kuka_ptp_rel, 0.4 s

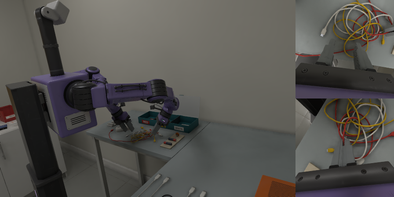R joints 87 28 62 68 110 89 -144, 488 -119 43, -47 37 -80, 62 79 0, 3. L joints 95 16 63 122 30 84 111, 384 -7 74, 41 -6 -91, 29 -94 19, 44. Torso joints 760. Base. Camera -226 -1012 573, 59 76 -26, 76 -64 -12

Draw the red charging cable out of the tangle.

R: PTP_REL {A1 -0.09, A2 -0.03, A3 0.00, A4 -0.02, A5 0.00, A6 -0.10, A7 0.02}
R: GRIP(0.0)
L: PTP_REL {A1 2.68, A2 -0.68, A3 -3.03, A4 -4.70, A5 5.18, A6 -13.72, A7 -21.94}
SET_torso({t1 1.0})
